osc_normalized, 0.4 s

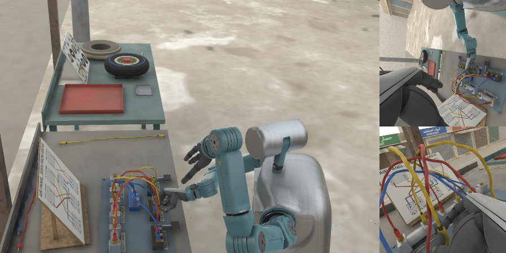R 522 -10 978, 53 67 -52, 78 -62 0, 2, tips 18 34 106, 19 58 108, 7 45 63. L 388 277 1392, 58 5 -81, 0 100 6, 96, tips 15 12 123, 21 -106 124, 4 -106 125. Base. Camera 292 1360 2153, 8 -87 -49, -99 -13 7

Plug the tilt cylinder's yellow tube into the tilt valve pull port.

[0.032, 0.024, -0.292, 0.000, 0.000, 0.000, 1.00, -0.003, -0.012, 0.008, 0.001, 0.013, 0.009, 0.000, 0.006, -0.007, 0.000, 0.000, 0.000, 0.000, 0.000, 0.000, -1.00, 0.000, 0.000, 0.000, 0.000, 0.000, 0.000, 0.000, 0.000, 0.000, 0.000, 0.000, 0.000]
